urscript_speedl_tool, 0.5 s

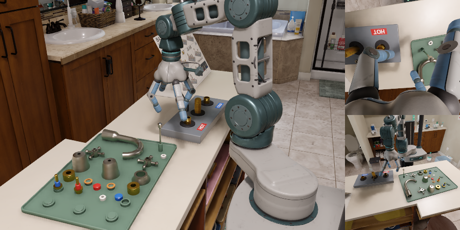R -4 457 1034, 1 100 1, -96 1 -29, 66, tips 0 -40 158, 124 0 138, 0 45 158, -124 0 138. Base. Camera 589, 0 43 90, 100 1 0

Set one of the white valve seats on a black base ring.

speedl(in_tool([0.165, 0.179, -0.013, 0.00, -0.01, -0.14]), a=5)
rq_move(217)
set_thumb([0.000, 0.029, 0.000])
set_index([0.000, 0.000, 0.000])
set_middle([0.000, -0.037, 0.000])
set_ring([0.000, 0.000, 0.000])
set_base([0.000, 0.000, 0.000])
